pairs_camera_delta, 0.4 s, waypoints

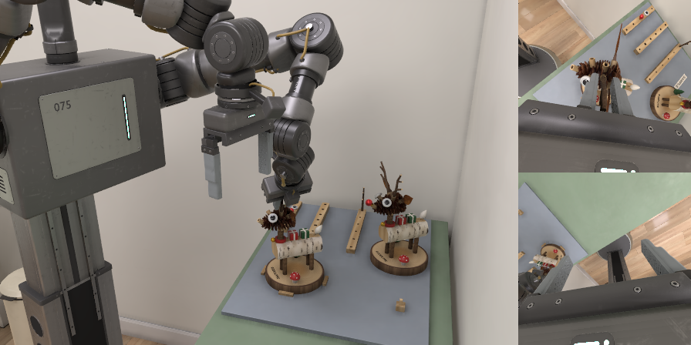R -28 9 786, 2 92 38, -63 31 -71, 110. L 58 78 1247, -8 49 87, 95 -24 22, 20. Base. Camera 1662, -2 -92 -38

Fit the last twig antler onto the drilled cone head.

R: position x=+0 y=+0 z=+0 rotation rx=+0.0 ry=+0.0 rz=-0.1 | L: position x=+1 y=-43 z=-69 rotation rx=-2.6 ry=+4.2 rz=+3.1
